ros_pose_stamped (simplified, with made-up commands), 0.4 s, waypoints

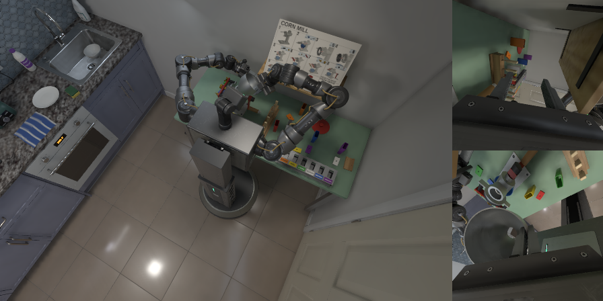R 349 -26 381, -18 49 -85, -49 -80 -36, 4. L 566 61 211, -3 -97 -25, -9 -25 96, 59. Base. Camera -422 -311 1489, 32 22 -92, 47 -88 -5
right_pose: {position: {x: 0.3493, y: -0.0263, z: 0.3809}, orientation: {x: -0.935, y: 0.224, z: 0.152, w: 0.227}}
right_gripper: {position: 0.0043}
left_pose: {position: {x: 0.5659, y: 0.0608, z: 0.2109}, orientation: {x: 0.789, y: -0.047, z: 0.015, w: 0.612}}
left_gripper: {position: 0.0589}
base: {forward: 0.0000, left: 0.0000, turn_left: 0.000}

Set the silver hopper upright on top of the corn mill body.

right_pose: {position: {x: 0.3963, y: 0.0155, z: 0.3942}, orientation: {x: -0.980, y: 0.031, z: 0.033, w: 0.194}}
right_gripper: {position: 0.0000}
left_pose: {position: {x: 0.5655, y: 0.0603, z: 0.2109}, orientation: {x: 0.790, y: -0.047, z: 0.015, w: 0.612}}
base: {forward: -0.0001, left: 0.0000, turn_left: 0.000}
